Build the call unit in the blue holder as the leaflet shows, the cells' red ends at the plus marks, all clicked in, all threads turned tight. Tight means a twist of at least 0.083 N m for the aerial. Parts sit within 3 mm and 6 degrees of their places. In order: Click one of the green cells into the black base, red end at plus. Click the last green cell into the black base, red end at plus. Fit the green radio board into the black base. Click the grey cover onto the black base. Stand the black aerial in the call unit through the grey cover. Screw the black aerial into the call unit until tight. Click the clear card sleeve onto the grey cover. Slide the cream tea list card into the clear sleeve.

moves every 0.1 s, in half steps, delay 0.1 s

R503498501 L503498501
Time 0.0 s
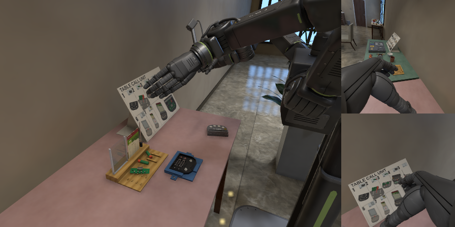C528 R537569494423557470467505594080t513490603i518589604m503590605r489590602l476588586e622519539 L491544384430564531540499592081t513510603i518411604m503411605r489410602l476412586e580496339

R503494501 L503494501
R503482501e500484500 L503482501e498482501
R502464499e498466501 L503464498e498466501
R502446499e500450500 L503446498e500450500
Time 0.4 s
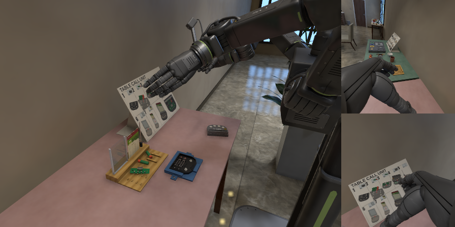C528 R537567494423557470467505594080t513490603i518589604m503590605r489590602l476588586e622519539 L491542384430564531540499592081t513510603i518411604m503411605r489410602l476412586e580496339

R503436498e502442499 L503436498e503444501
R504436500e504442500 L503434501e501444502
R503438501e503444501 L503436501e501444502
R503442501e500446500 L503442501e498446501
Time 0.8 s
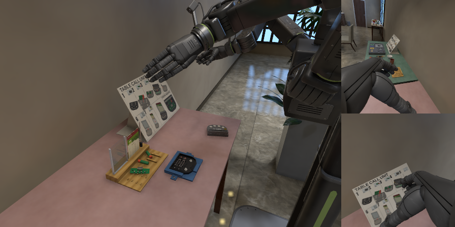C528 R538557494423557470467505594080t513490603i518589604m503590605r489590602l476588586e623510539 L491532384430564531540499592081t513510603i518411604m503411605r489410602l476412586e581487339

R503446501e498446501 L503446501e498446501
R503448501e498448501 L502448499e496446500
R502452499e496448500 L502452499e496446500
R502462499e494456501 L503462498e494452501
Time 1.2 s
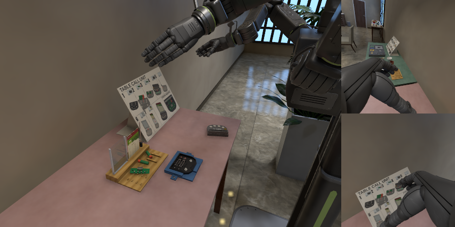C528 R537548494423557470467505594080t513490603i518589604m503590605r489590602l476588586e623501539 L491523384430564531540499592081t513510603i518411604m503411605r489410602l476412586e581478339

hold
hold
hold
hold
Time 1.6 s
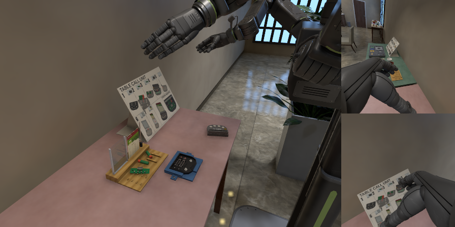C528 R537545494423557470467505594080t513490603i518589604m503590605r489590602l476588586e622495539 L491520383430564531540499592081t513510603i518411604m503411605r489410602l476412586e580472339

B500501500
B500506500
B501515500
B502525500
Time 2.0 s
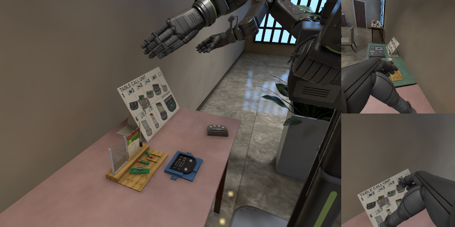C528 R537545493423557470467505594080t513490603i518589604m503590605r489590602l476588586e622495539 L491519383430564531540499592081t513510603i518411604m503411605r489410602l476412586e580472338

R497498490 B502534500
B503542500
B503549500
B504554500
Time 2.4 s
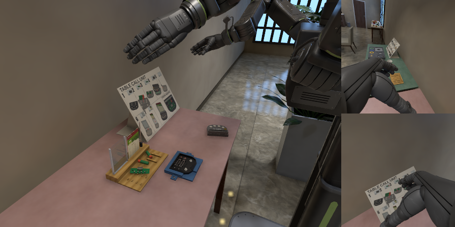C528 R528545480423557470467505594080t513490603i518589604m503590605r489590602l476588586e614495527 L482520370430564531540499592081t513510603i518411604m503411605r489410602l476412586e573472327

B504559500
B504562500
B504563499
B504563499
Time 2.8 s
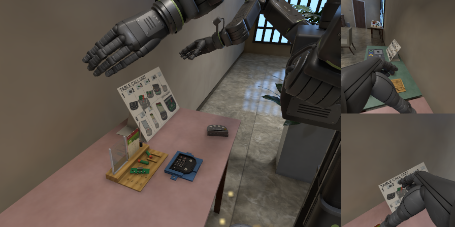C528 R515545459423557470467505594080t513490603i518589604m503590605r489590602l476588586e601495507 L468520349430564531540499592081t513510603i518411604m503411605r489410602l476412586e559472307

B504562500
L504498502 B504559500
B503555500
B503549500
